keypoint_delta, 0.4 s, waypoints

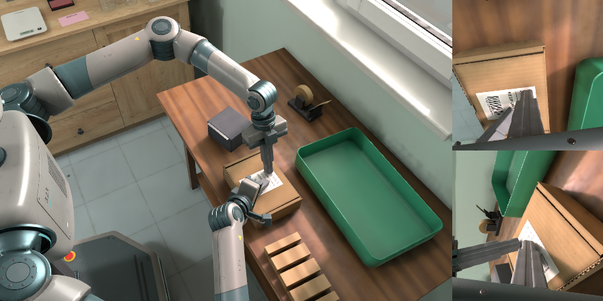R 115 956 594, 45 52 72, -28 85 -44, 0. L 131 955 647, 14 95 -27, 88 0 47, 0. Camera 1035, 0 80 60, 100 0 0

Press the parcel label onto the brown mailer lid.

R455503484501499502498507497 L501505500499500500499500500
